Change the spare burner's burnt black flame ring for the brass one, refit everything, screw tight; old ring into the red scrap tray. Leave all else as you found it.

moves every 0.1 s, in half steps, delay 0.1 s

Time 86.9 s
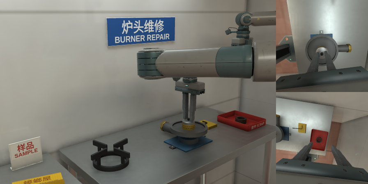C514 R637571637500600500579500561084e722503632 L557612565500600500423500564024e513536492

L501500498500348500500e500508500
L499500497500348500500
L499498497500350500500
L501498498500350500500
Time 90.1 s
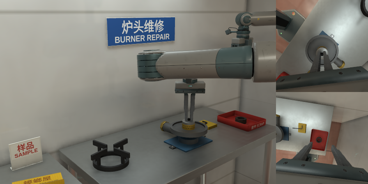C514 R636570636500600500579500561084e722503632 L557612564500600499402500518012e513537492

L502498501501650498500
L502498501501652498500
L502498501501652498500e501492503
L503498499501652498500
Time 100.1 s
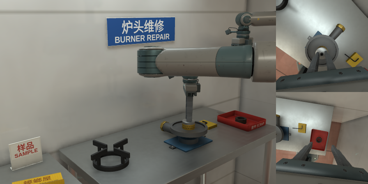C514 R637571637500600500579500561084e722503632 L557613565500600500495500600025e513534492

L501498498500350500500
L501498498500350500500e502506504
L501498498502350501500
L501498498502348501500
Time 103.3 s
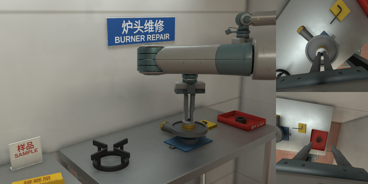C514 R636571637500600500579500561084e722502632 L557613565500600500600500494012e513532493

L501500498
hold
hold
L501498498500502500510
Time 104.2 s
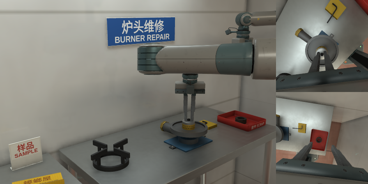C514 R637571637500600500579500561084e722502632 L557613565500600500599500490017e514532493

L502460501502494501500
L510448514507468504500
L521448527513438506500
L533468542519410507500
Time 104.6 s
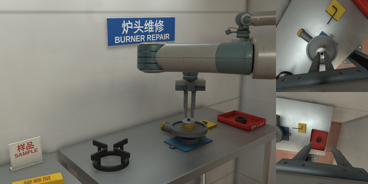C514 R637571637500600500579500561084e722502632 L557608565499600501600501494017e514530493

L539490551523394508500
L541510555527386506500
L543518556531382503500
L543522556534380498500e530534557
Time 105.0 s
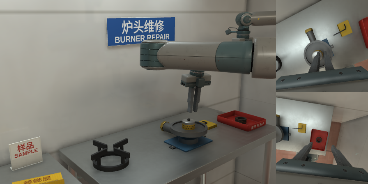C514 R637571637500600500579500561084e722502632 L563605573492599510589503546017e516530499

L542522557538380496500
L542522557540380492500
L542522557544382490500
L542524557546384487500
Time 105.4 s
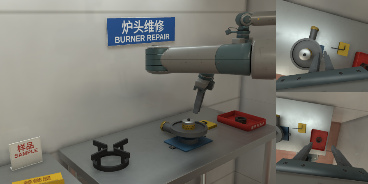C514 R637571637500600500579500561084e722502632 L569609582482596520542489590017e521536509

L542528557550386485500
L540542561552388481500
L535558560553394479500
L522580554545416481500
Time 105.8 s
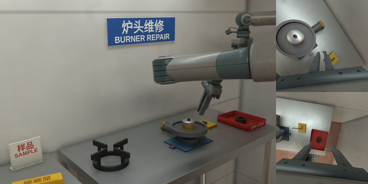C514 R637571637500600500579500561084e722502632 L576614592473591530480464591017e529548517

L510594544533442485500
L498588529520468491500
L494570517
L493542507506494499500
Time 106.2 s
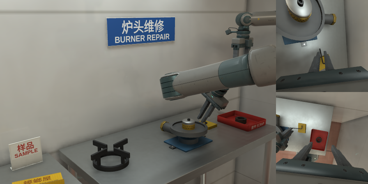C514 R637571637499600500579501561084e722502632 L578629601467587537444451567017e536565520

hold
hold
hold
L499500497
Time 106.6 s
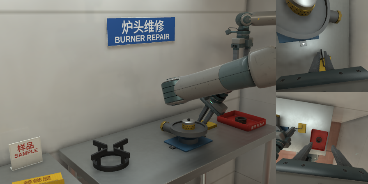C514 R637571637499600500579501561084e722502632 L577633602467586538443450565017e537567519

hold
L499500497
L497504501
L496512502
L493516503
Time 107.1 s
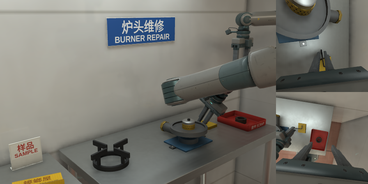C514 R637571637499600500579501561084e722502632 L577633602467586538443450565017e537567519

L493516503
L494510501500500500500
L497506501
hold
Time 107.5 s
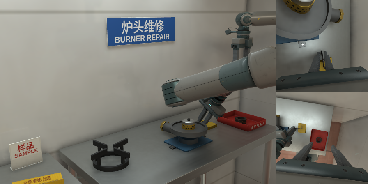C514 R637571637500600500579501561084e722502632 L576636603467587538443450565017e537568519

hold
hold
L499498497500500500483
hold
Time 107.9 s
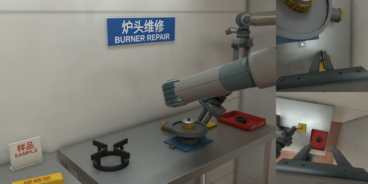C514 R637571637499600500579501561084e722502632 L576636603467587538443450565005e537569519

hold
hold
L499494497
L499478497
L499456497
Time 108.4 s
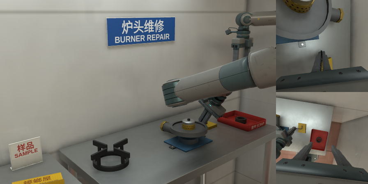C514 R637571637499600500579501561084e722502632 L576636603467587537443450565005e537569519

L499424497501498498500
L501398491504494493500
L500382478516478479500
L500384462527464465500
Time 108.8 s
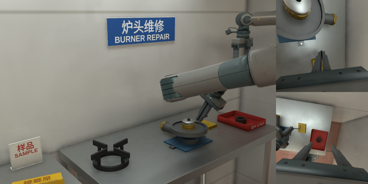C514 R637571637499600500579501561084e722502632 L576624602468587538441450563005e536564520

L498402451536450452500
L496424443539442442500
L496446438539438435500
L496460438538436429500
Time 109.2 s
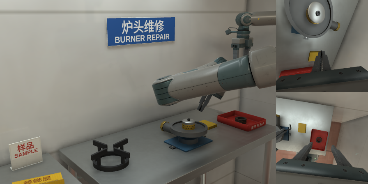C514 R637571637499600500579501561084e722502632 L576609595480586547415460535005e528564510

L496466438535436427500
L496470438531438425500
L496470438529440424500
L498470437527442420500e492558364
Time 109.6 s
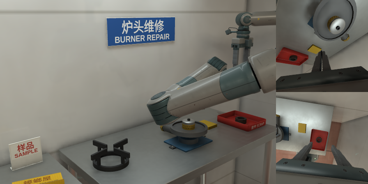C514 R637571637499600500579501561084e722502632 L576604586495581559400495498005e523575491

L496470436524444418500e496552360
L496470436520446416500e502546359
L496470436516448415500e508540361
L498470437514450414500e514534359
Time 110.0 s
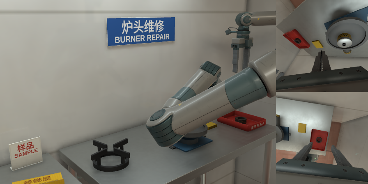C514 R637571636499600500579501561084e722502632 L575599576509571570414541470005e523584469

L498470437511452412500e518528357
L498472437509456411500e522520358
L497488441507460414500e530516360
L497508448504468422500
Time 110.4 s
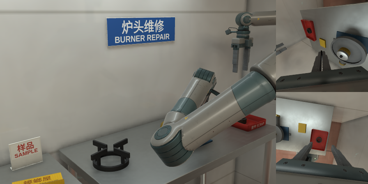C514 R637571636499600500579501561084e722502632 L575595566522559578454576455005e525588446

L498526463504478446500
L500536478
L501530491500494488500
hold
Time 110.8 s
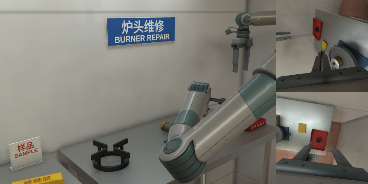C514 R636570636500600500579500561084e722502632 L574599560528550582483587453005e530591428

L501506498
hold
hold
hold
L504502498
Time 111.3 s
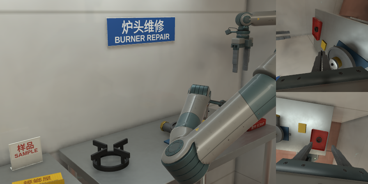C514 R636571636500600500579500561084e722502632 L574601560528550582484587453005e532592427

L506506499
L506508499
L506510499
L504508498
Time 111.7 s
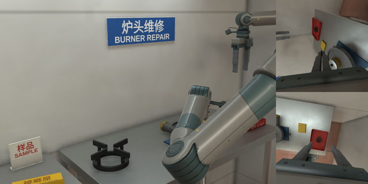C514 R636571636500600500579500561084e722502632 L575602560528550582484587453005e532592427

L503506499
L501504498
hold
hold
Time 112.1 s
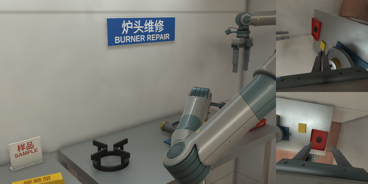C514 R636571636500600500579500561084e722502632 L575603560528550582484587453005e533593426

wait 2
L501500498
L500502500
hold
L500502500
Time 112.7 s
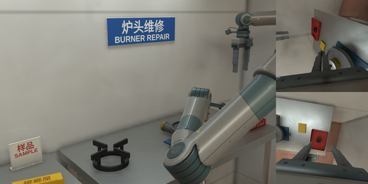C514 R636571636500600500579500561084e722502632 L575604560528550582484587453005e533593426

L501502498
hold
hold
L501500498
L501502498498500499500
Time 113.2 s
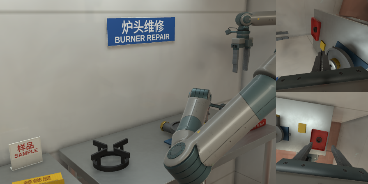C514 R637571636500600500579500561084e722502632 L575604560528550582484587453005e533593426

hold
hold
hold
hold
L500500496500504500500
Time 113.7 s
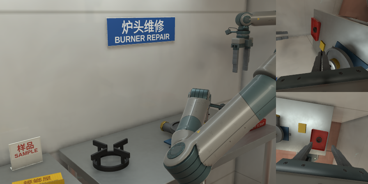C514 R636571636500600500579500561084e722502632 L575605560528550582485586452005e533593426

L500502493500510500500
L499502490500514500500
L497502486502518501500
L494502480500528500500
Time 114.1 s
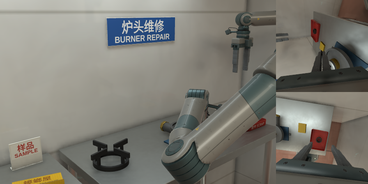C514 R636571636500600500579500561084e722502632 L574605559534550580481587454005e531589425

L490502475500536500500
L486502470497542501500
L483500470499544502500e469454508
L484500473499536502500e478470512
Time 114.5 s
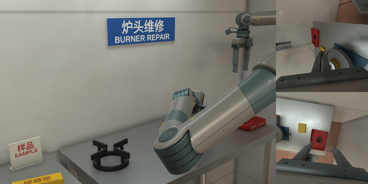C514 R637571636500600500579500561084e722502632 L573605556549549572473587459005e526582424

L485500479499528502500
L490500486499516502500
hold
L495500492
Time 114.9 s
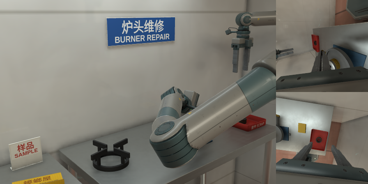C514 R637571637500600500579500561084e722502632 L572605554559549564468587463005e524579426

hold
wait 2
L492500490501508503500
L488500485501518503500
L481502481499528502500
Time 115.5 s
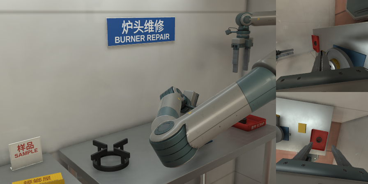C514 R637571637500600500579501561084e722502632 L572605553560549563467587464005e523579426

L476502478499536502500
L475502479499536502500
L477500481501528503500
L483500486501518503500
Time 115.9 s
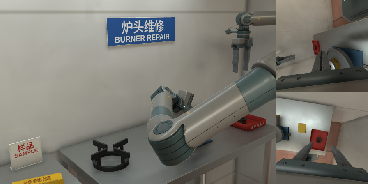C514 R637571637499600500579501561084e722502632 L569605551572549550461587471005e522580433

hold
hold
hold
hold
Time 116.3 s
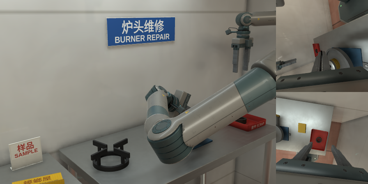C514 R637571637499600500579501561084e722502632 L568605550574549546459587474005e522580434

L498500499498492503500
L505498503498486503500
L507490504499484502500
L507480504
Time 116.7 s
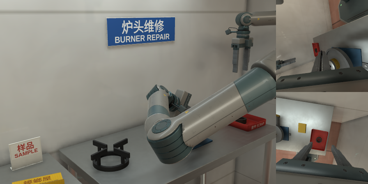C514 R636571636500600500579500561084e722502632 L568605550572550548459587472005e522580433

L507460504502492504500
L506446509505498510500
L511450531513508532500
L514468556519518555500
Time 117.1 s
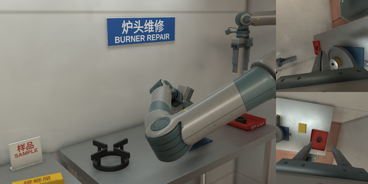C514 R636570636500600500579500561084e722502632 L569598552568553552455585472005e520577433

L517492577524528577500
L517514589527534588500
L516526593525538594500
L516530593523542595500
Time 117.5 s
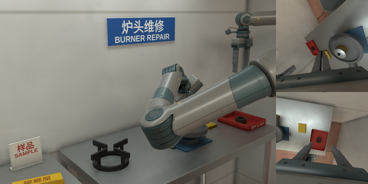C514 R636571637500600500579500561084e722502632 L572599563552570550424564490005e518576448

R502498497 L515528595517544596500
L514528594513548596500
L514526594506550594500
L513526591501552595500
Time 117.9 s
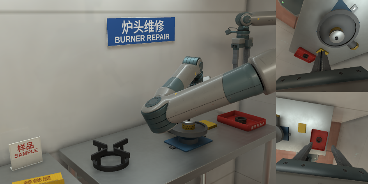C514 R636571636500600500579500561084e722502632 L574604579523585547403517517005e519574474

L513526591495552594500
L513532591489554592500
L512550589485552587500
L512570581482550581500
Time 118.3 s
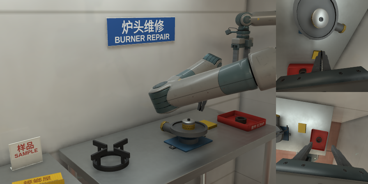C514 R637571637500600500579500561084e722502632 L576610594490590542416470545005e525568501

L509596560485538561500
L507610538489524540500
L504604517493512522500
L502588504
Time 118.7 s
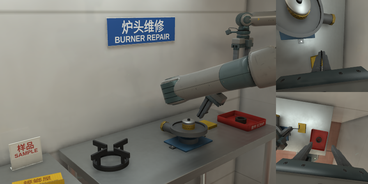C514 R637571637499600500579501561084e722502632 L577624604468587538440451563005e536566519

L499564497
L499546497
L501528498
hold
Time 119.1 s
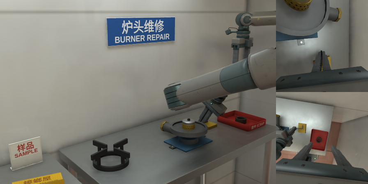C514 R637571636500600500579500561084e722502632 L577635604466586537443450565005e540572520

hold
hold
hold
L500498496500502500515
hold
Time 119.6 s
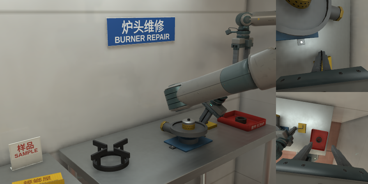C514 R637571637499600500579501561084e722502632 L577636604466586538442450564005e540573519

hold
L499498497500500500500
L502488494
L509470487
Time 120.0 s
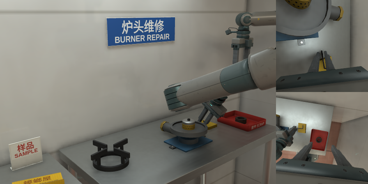C514 R637571637500600500579501561084e722502632 L577636604467586538443450565020e540573519

L515440481
L517406477
L515378481
L509360482e481406526
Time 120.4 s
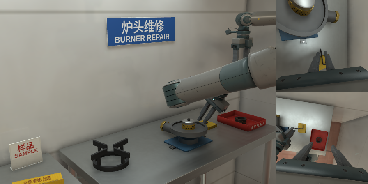C514 R637571637500600500579501561084e722502632 L580624601467586538443450565020e538567521

L494358475494504498500e468380517
L468368461487512499500
L438398441478522498500
L408436425470530495500
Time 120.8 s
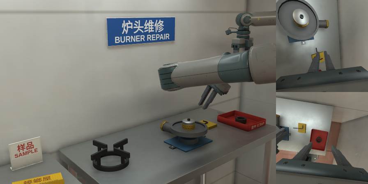C514 R637571637499600500579501561084e722502632 L577603597469588535446454570020e531549520

L388470415467536493500
L380492409464540489500
L377502407465542487500
L377506407466542486500
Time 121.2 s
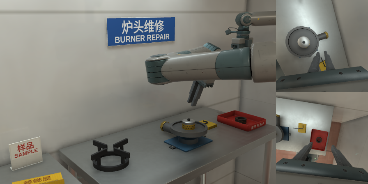C514 R636571636499600500579501561084e722502632 L561600585478594525459468586020e521543507

L377508407468544487500
L375506409471544486500
L375506409475544487500
L374506411477544488500
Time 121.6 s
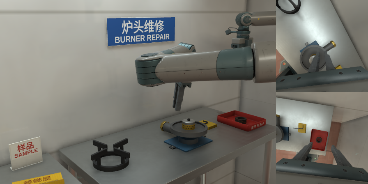C514 R637571636499600500579501561084e722502632 L541601570490599511480487597020e512540488

L374508411480544490500
L373510412485544490500
L372510414490544494500
L371510416493546496500
